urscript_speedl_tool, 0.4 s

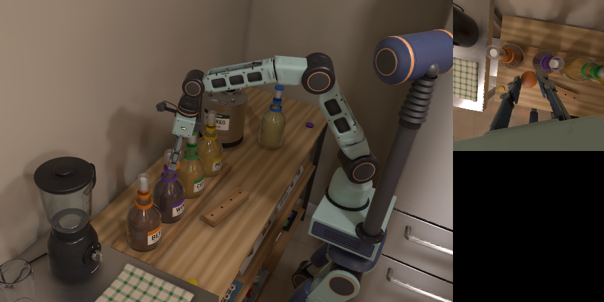R -87 892 1237, -19 98 0, 0 0 100, 40. Base. Camera 1219, 5 56 82, 100 -9 0

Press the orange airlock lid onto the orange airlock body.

speedl(in_tool([0.170, -0.130, -0.025, 0.05, 0.01, -0.19]), a=5)
rq_move(195)
set_base([0.000, 0.000, 0.000])
